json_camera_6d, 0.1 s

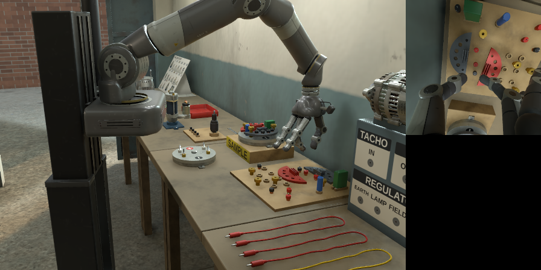R 371 32 1361, 2 97 24, -88 13 -45, 27, tips 0 -26 176, 30 124 157, 0 24 178, -30 118 163. Base. Camera 1353, -1 -96 -29
{"arm": {"position": [0.371, 0.032, 1.361], "rotation": [0.468, 0.205, -0.860, -0.883, 0.133, -0.449], "gripper": 0.027, "thumb": [0.000, -0.026, 0.176], "index": [0.030, 0.124, 0.157], "middle": [0.000, 0.024, 0.178], "ring": [-0.030, 0.118, 0.163]}, "base": [0.000, 0.000, 0.000]}

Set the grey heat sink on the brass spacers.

{"arm": {"position": [0.398, 0.054, 1.356], "rotation": [0.411, 0.243, -0.879, -0.912, 0.121, -0.393], "gripper": 0.027, "thumb": [0.000, -0.026, 0.176], "index": [0.030, 0.125, 0.157], "middle": [0.000, 0.024, 0.178], "ring": [-0.030, 0.124, 0.156]}, "base": [0.000, 0.000, 0.000]}
